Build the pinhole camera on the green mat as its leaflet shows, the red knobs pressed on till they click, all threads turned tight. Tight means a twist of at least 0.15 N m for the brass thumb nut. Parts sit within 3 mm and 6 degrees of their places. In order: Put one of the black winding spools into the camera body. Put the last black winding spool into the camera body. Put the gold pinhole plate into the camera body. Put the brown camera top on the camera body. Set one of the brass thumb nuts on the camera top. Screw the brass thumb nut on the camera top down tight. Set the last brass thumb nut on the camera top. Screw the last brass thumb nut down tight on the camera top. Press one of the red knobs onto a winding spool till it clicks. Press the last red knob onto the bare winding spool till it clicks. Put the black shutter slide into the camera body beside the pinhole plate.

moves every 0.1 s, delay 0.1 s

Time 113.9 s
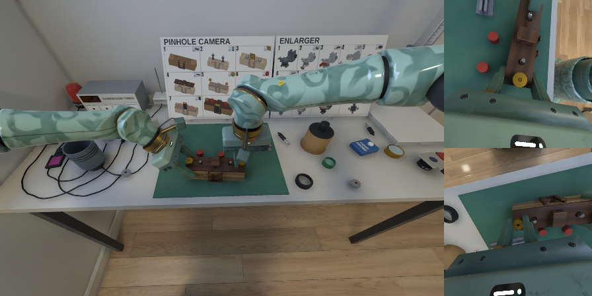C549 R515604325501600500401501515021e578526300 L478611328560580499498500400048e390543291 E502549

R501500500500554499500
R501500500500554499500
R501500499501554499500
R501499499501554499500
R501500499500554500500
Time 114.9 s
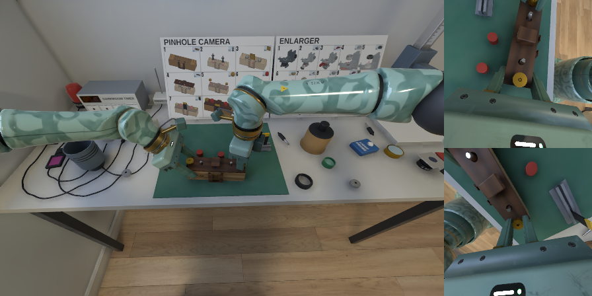C549 R515604325501600500554500584021e581535300 L479611328561580498497500400048e390543291 E502549

R500500498500554499500
R500500499500553500500
R500500499501553500500e502515499
R500500499501554499500
R500500499500554499500
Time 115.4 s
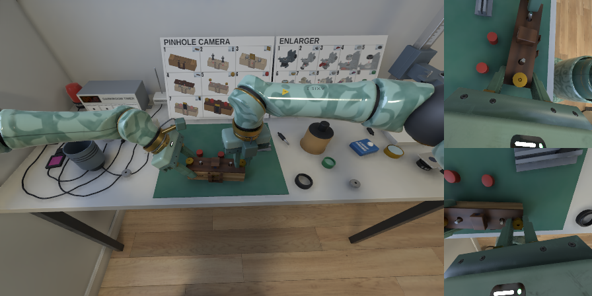C549 R515605325501600500600499500021e582542299 L478611328561580498497500400048e390543291 E502549

R500500499500554500500
R500500499500554500500
R500500499500554499500
R499499499500554499500
R499499499500553499500
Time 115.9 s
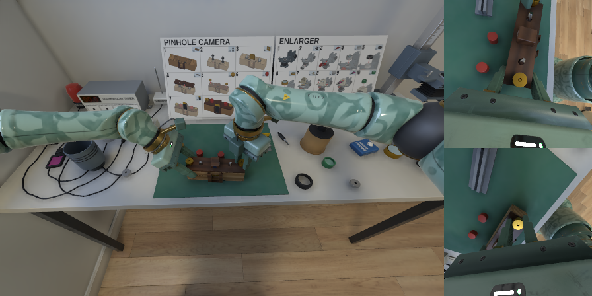C549 R515605325501600499553499415021e582548299 L478611329560580498497500400048e390543291 E502549

R499499499500554500500
R500500499501552500500
R500500499501539500500
R499500499500525500500
R499500499500519500500
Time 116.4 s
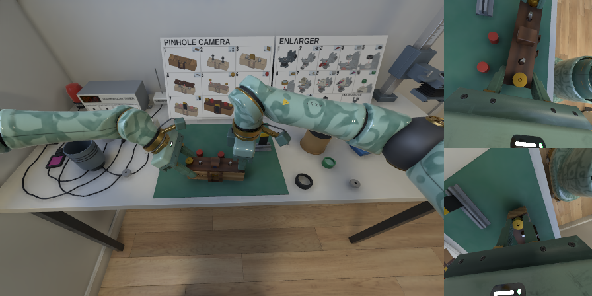C549 R515605325502600500471500404021e581554298 L478611329560580498497500400048e390543291 E502549

R499499499500518500500
R500499500500517500500
R500499500501518500500
R500500499501523500500
R499499499501527500510
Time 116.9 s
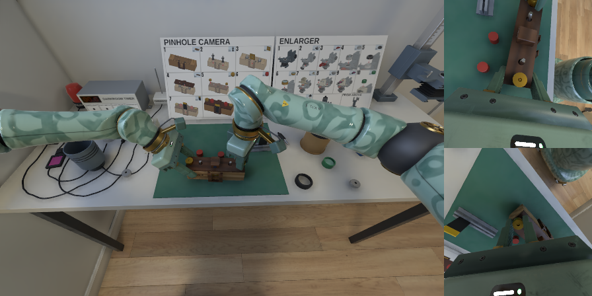C549 R515605325501600499440500420021e581557297 L478611329560580499498500400048e390543291 E502549

R499499500500519500500
R500500500500505500500
R500500499500488500500
R500499499500473500500
R500499499500460500500
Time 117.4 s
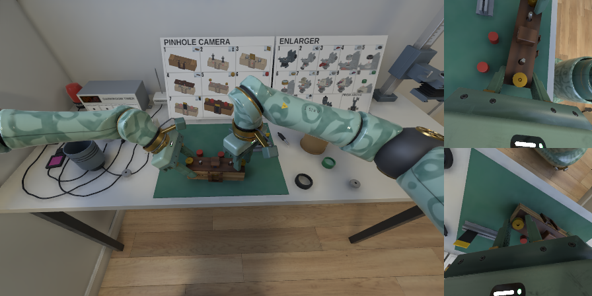C549 R515605325501600499433500426031e581556297 L478611329560580499498500400048e390543291 E502549

R500499499500451500500
R501499499500447500500
R501499500500446500500
R500499500499446500500
R500499499499446500500
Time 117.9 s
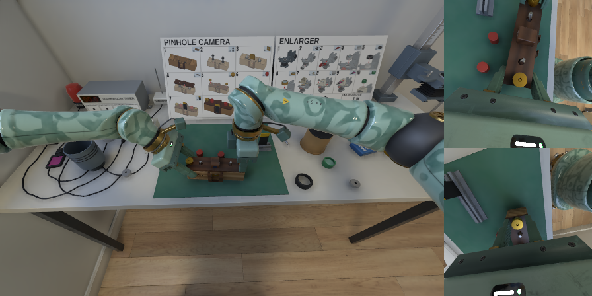C549 R515605325502600500519499402031e582549299 L478611329560580499498500400048e390543291 E502549

R500499499500446500500e500490502
R500499499500447500500
R500499499499446500500
R500499499499446500500
R500499499500447500500
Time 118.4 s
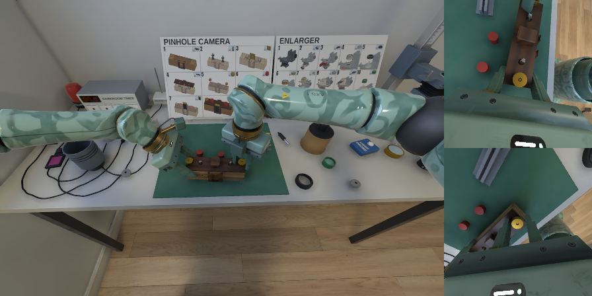C549 R515604325502600499593498463031e581542299 L478611328560580499498500400048e390543291 E502549

R500499499500446501500
R500499499499446501500
R500499499499447500500
R500499499500447500500
R500499500500446500500
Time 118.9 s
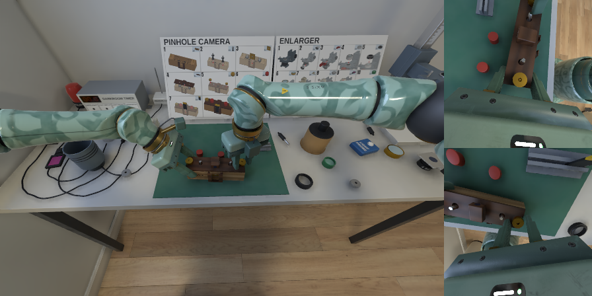C549 R515604325502600499582499558031e581536300 L478611329560580499498500400048e390543291 E502549

R500500500500446500500
R500499499500446500500
R500499499499446500500
R500499499499447500500
R500499499499447501500
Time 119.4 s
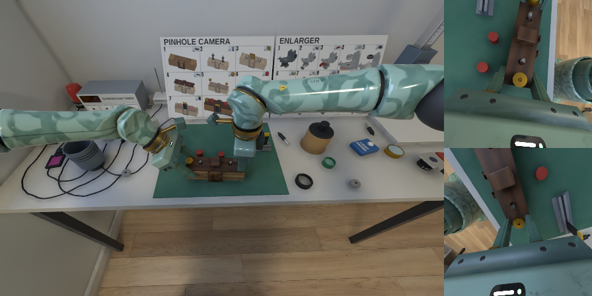C549 R515604325502600499495501600031e579530300 L478611329560580499498500400048e390543291 E502549

R501499499499446501500
R500499500500446500500
R500499500500446500500
R500499499499446500500
R501499499499446500500
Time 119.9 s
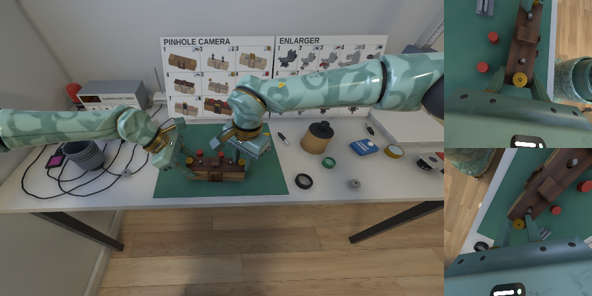C549 R515604325502600499413502550031e578526300 L478611329561580499498500400048e390543291 E502549

R500499499500447501500
R500500499500448500500
R500499500500455500500
R500499500500465500500
R500500499500480500500
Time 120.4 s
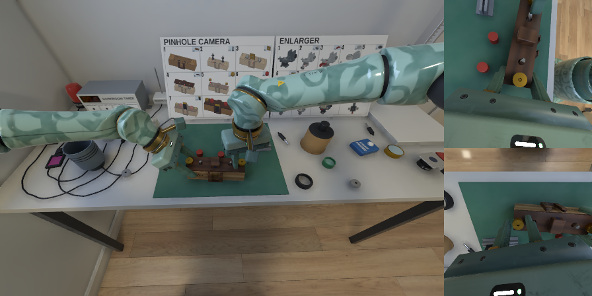C549 R515604325501600500407501463031e577523299 L478611328561580499498500400048e390543291 E502549

hold
R500499499
hold
hold
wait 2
R500499500500513500469
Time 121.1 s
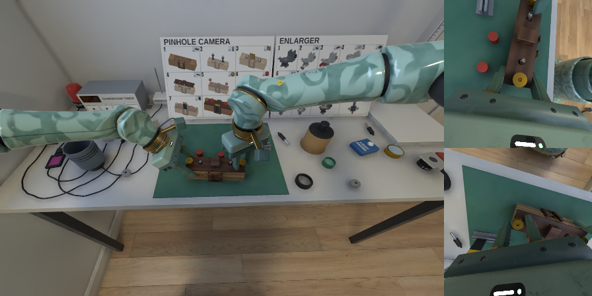C549 R515604325502600500412501453031e577523299 L478611328560580499498500400048e390543291 E502549

R500499500500528500500
R500500499500541500500
R500500499500549500500
R500500499500553500500
R500500499501554499500
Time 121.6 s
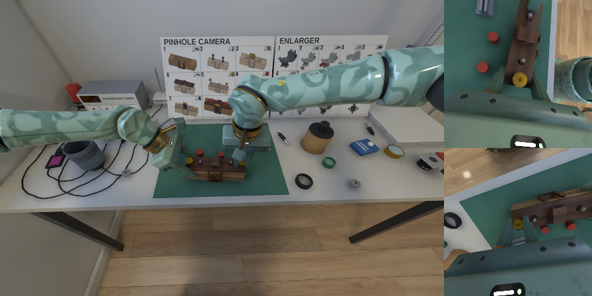C549 R515604325501600499403501525021e578526299 L478611328561580499498500400048e390543291 E502549

R501500499501554499500
R501500499500554499500e502511501
R501500499500554499500
R501500499500554499500
R501500499500554500500
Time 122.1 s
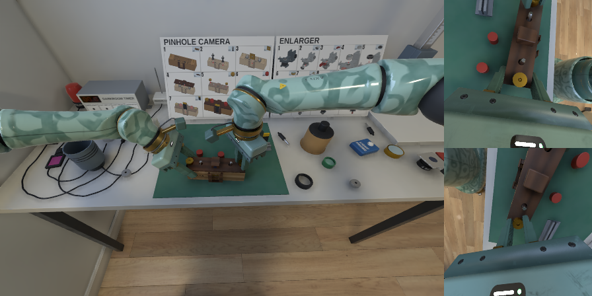C549 R515604325501600500469501595021e580530300 L478611328561580498497500400048e390543291 E502549

R501500499500554500500
R501500499500553499500
R501500499500554499500
R501500499500554499500
R501500499500554499500
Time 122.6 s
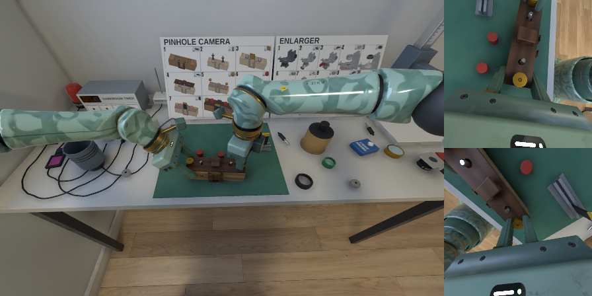C549 R515604325501600499563500577021e581535300 L479611328561580498497500400048e390543291 E502549

R501500499500554499500
R500500499501554499500
R500500499501554499500
R500500499501554500500
R500500499500554500500
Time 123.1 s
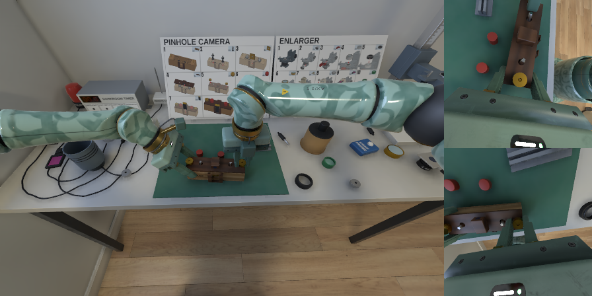C549 R515604325501600500599499489021e582540299 L478611328561580498497500400048e390543291 E502549

R500500499500554500500
R500500499500554499500
R500500499500554499500
R499500499500553499500e499516498
R499500499500554500500
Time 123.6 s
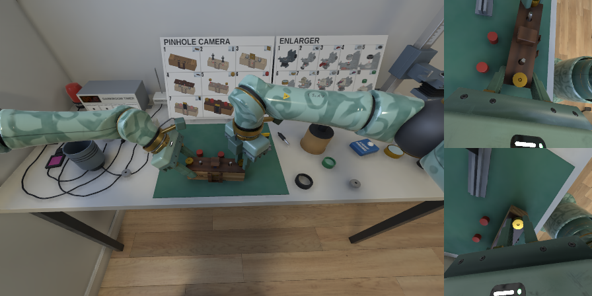C549 R515604325501600499544499410021e582547299 L478611328560580498497500400048e390543291 E502549

R499500499501554500500
R500500499500554500500
R500500499500554500500
R500500500500552500500
R499500500501545500500
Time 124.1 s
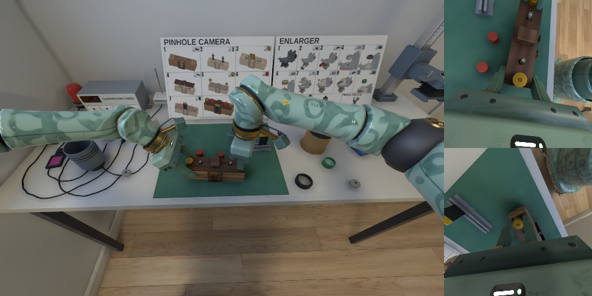C549 R515605325501600499449500414021e581555298 L478611329560580498497500400048e390543291 E502549

R499500500501535500510
R500500500501520500500
R500500500500505500500
R500499499500488500500
R500499499500473500500
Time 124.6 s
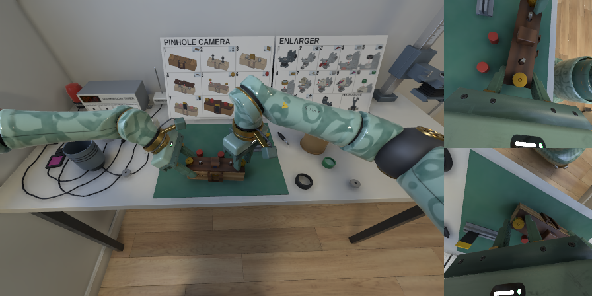C549 R515605325501600499429500430031e581557297 L478611329560580498498500400048e390543291 E502549

R500499499500459500500
R500499499500451500500
R500499499500447500500
R500499500499446500500
R500499500499447500500
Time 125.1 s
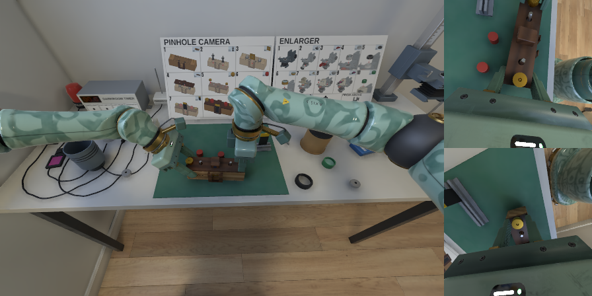C549 R515605325501600499509499400031e582550299 L478611329560580499498500400048e390543291 E502549

R500499499500447500500
R500499499500446500500
R500499499500446500500
R500499499500446500500
R501499499499446500500
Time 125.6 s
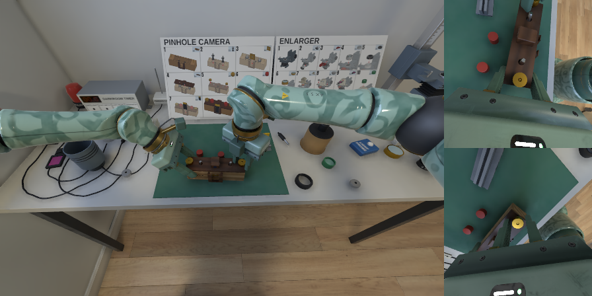C549 R515605325502600500589498454031e582543299 L478611329560580498498500400048e390543291 E502549

R500499499499447500500
R500499500500447500500
R500499499500446501500
R500499499499446501500
R500499500500447500500
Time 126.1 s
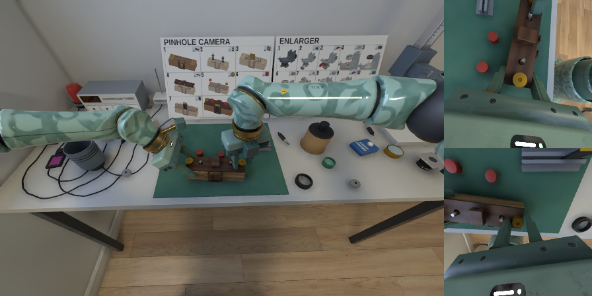C549 R515605325501600499587499549031e581536300 L478611329560580499498500400048e390543291 E502549

R500499500500447500500
R500499499499447500500
R500499499499446500500
R500499499500446500500
R500500499500446500500
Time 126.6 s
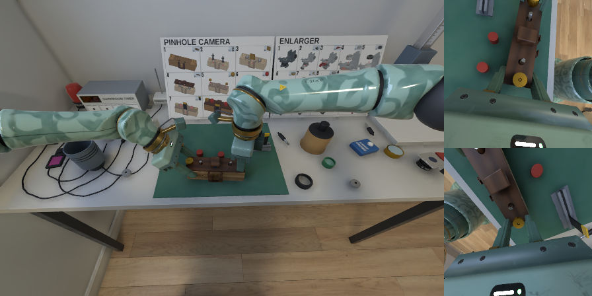C549 R515604325502600499506500600031e579531300 L478611329560580498498500400048e390543291 E502549

R500499500499446501500
R500499500499446501500
R501499499500447500500
R500499499500447500500
R500499499499446500500
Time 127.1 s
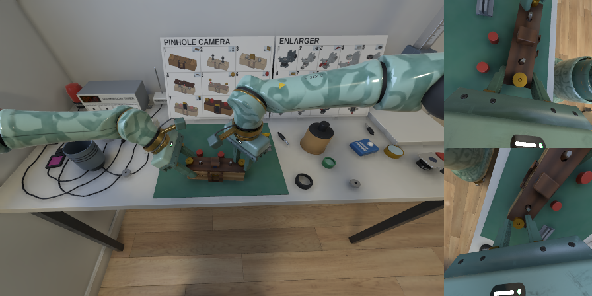C549 R515604325502600500419502559031e578527300 L478611329560580499498500400048e390543291 E502549

R500499500499446500500
R500499499500446500500
R500499499500447500500
R500499499500455500500
R500500499499466500500
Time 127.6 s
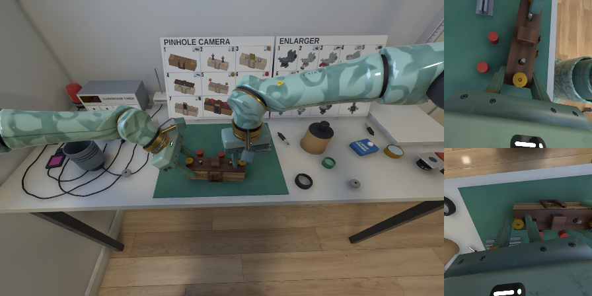C549 R515604325502600500405502469031e577523299 L478611329560580499498500400048e390543291 E502549

R500500499499481500500
R500499500500493500500
hold
hold
hold
R500499499500513500469
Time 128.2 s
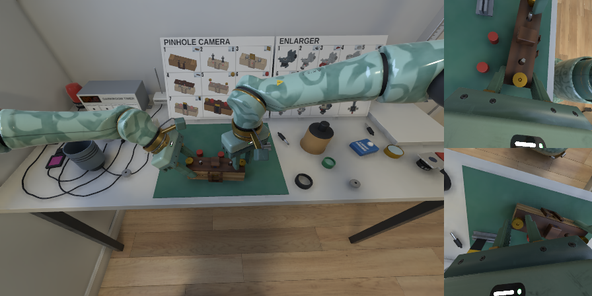C549 R515604325502600499412501453031e577523299 L478611329560580498498500400048e390543291 E502549

R500499499500527500500
R500500500501540500500
R500500500501548500500
R500500499501551500500e503509501
R501500499501552500500
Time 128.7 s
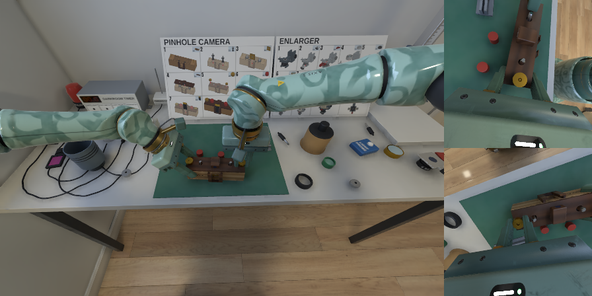C549 R515604325501600500403501524021e578526300 L478611329560580499498500400048e390543291 E502549

R501500499500552500500
R501500499500552499500
R501500500500552499500
R501499499500552499500
R501499499500553499500
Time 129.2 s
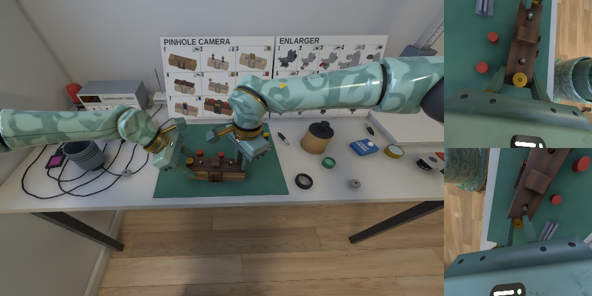C549 R515604325501600500464501593021e579529300 L478611328560580498497500400048e390543291 E502549

R501499499500552499500
R500500499500553499500
R501500499500552499500
R501499499500552499500
R501499499500552499500
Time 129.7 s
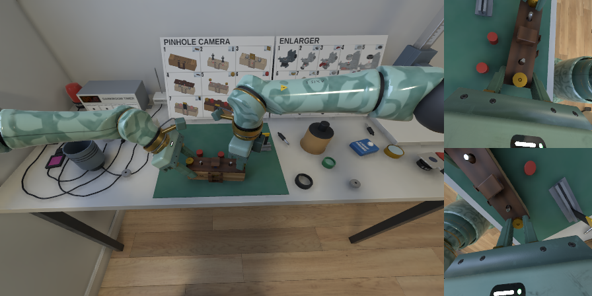C549 R515604325501600499557500582021e580533300 L479611328560580498497500400048e390543291 E502549

R500499499501552499500
R500500499501550500500e502513500
R500499499500544500500
R501499499500536500500
R500499499500531499500
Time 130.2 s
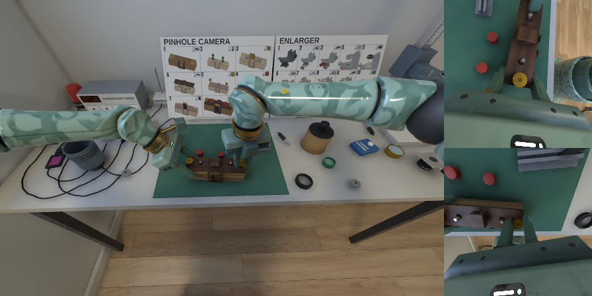C549 R515604325501600499599499512021e582539299 L478611328561580498497500400048e390543291 E502549

R500499499500529499500
R500499499500528499500
R500499499500528499500
R500500499501528500500
R500500499500528500500
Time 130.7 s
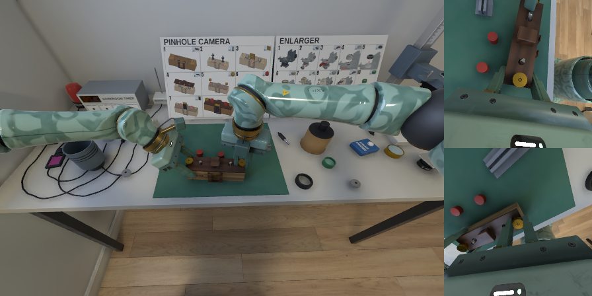C549 R515604325501600500592499460021e582542299 L478611328560580498497500400048e390543291 E502549

R500499499500528499500
R500499499500528499500
R500499499500528500500
R500499499500528500500
R500499500500528500500
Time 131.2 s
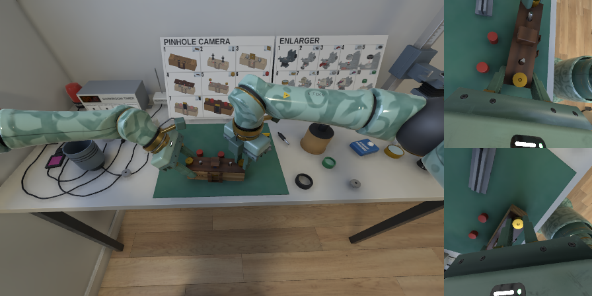C549 R515604325501600499560499420021e582545299 L478611328560580498497500400048e390543291 E502549

R499499500500527500500
R500499499500517500500
R500499499
R500500499500502500500
hold
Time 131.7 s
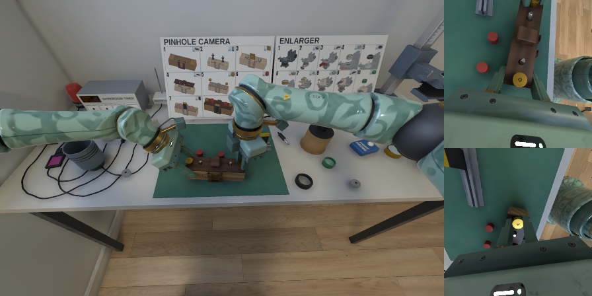C549 R515604325501600499538499407021e582547299 L478611328560580498497500400048e390543291 E502549

hold
hold
R500499500500500499512 L500498500500499499514
hold
R500499499
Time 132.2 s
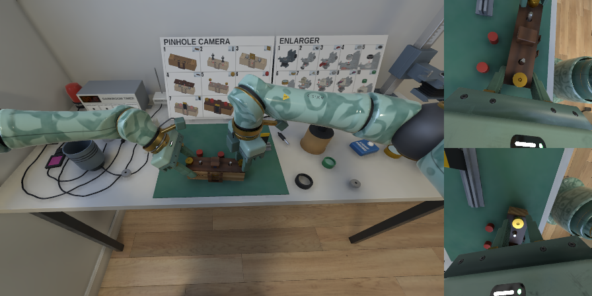C549 R515604325502600499538499407033e582547299 L478611329561579498498500400062e389543291 E502549

L500500499
hold
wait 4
R500498500
R500494500 L498495499
R500487499 L496488499
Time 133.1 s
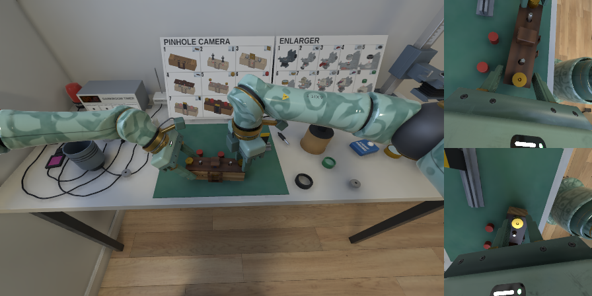C549 R515604325502600499538499407033e582546299 L478611328561579498498500400062e389543290 E502549

R502477498 L494480500
R505470498501498501500 L492474502500500501494
R508472499504487503500 L492473507500499502500
R509478499507476504500 L494477516500498504482e504482503
R511482499508470505500 L498487530500496508500
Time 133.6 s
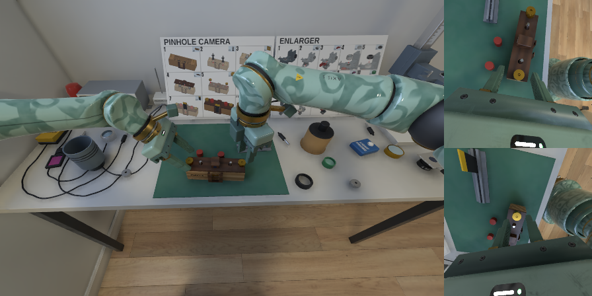C549 R518591325499600503549504413033e587538298 L475599331560580499499500400044e388536289 E502549

R513483498509469505500 L502498539500494510500
R515484498509470505500 L505509534500494509500
R516484497509470505500 L506517524500496507500
R517485496508470505500 L506523512
R519486496509470505506 L507525504
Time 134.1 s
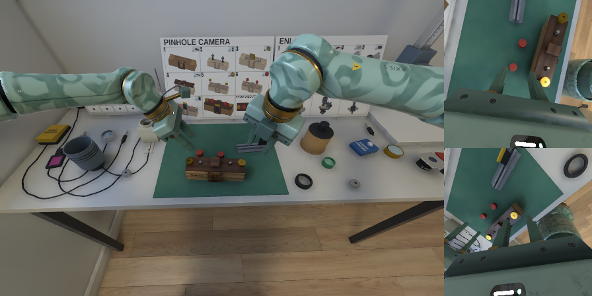C549 R525583324484598515587521455033e603536289 L476602347548588503507499400043e400535298 E502549

R519488497511471501500 L505520500
R519489497515472497508 L504513499
R518490497516473495500 L502507499
R519491497517473495505
R521492498517473495500
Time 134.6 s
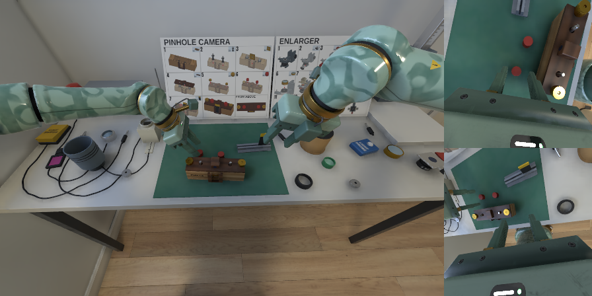C549 R535577323475593527597523511050e616534278 L478611347547588503507500400043e402539299 E502549

R521492497517474495500
R521492497516474495500
R519492497515476495500
R515494497512482496500
R509496498508488498500
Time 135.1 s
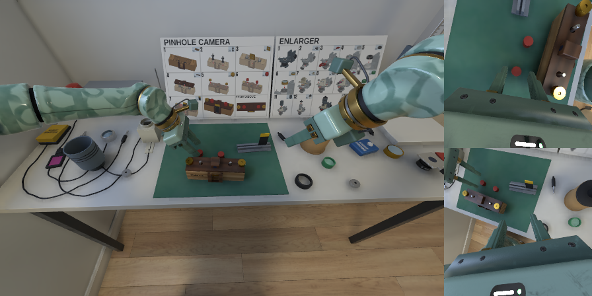C549 R546573321468586540582504558050e627534263 L478610347548588503507500400043e402539299 E502549

R504498499
hold
R500500500500500499500
hold
R500499499500500500500
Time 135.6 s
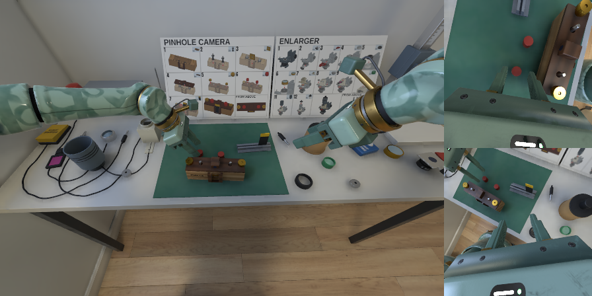C549 R548573321466584542577499564050e628535261 L478611347548588503507500400043e402539299 E502549

hold
hold
L501502501500499500500
L502505501500499499495
L503509501
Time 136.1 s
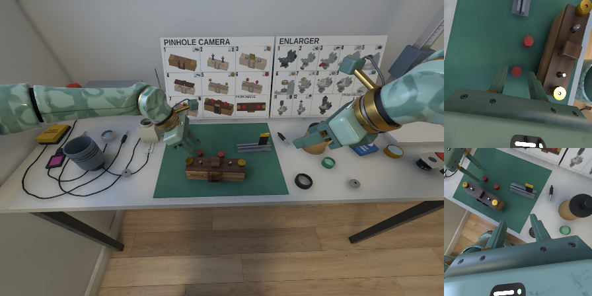C549 R548573321466584542577500564050e628535261 L479611347548588503508500400043e402540299 E502549

L504511501
L504510500
L503507500
L501503500
hold
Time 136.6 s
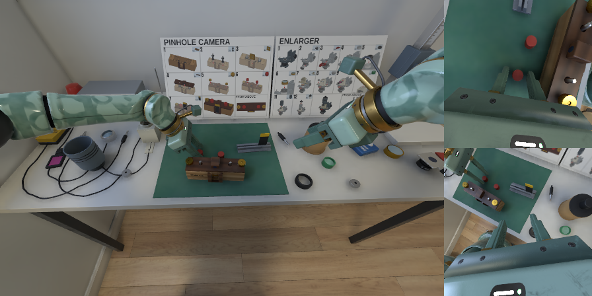C549 R548573321466584542577500564050e628535261 L480616348548588503508499400038e404543300 E502549

L499500499501500500462
hold
L500499500500500500500
L500499500
hold
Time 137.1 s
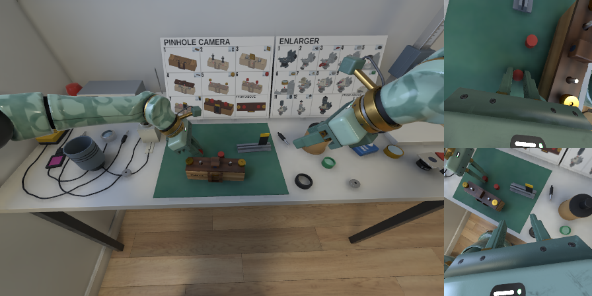C549 R548573321466584542577500564050e628535261 L480616348548588504508500400022e404543300 E502549

hold
L500493499
L500486499
L500477499
L500471499
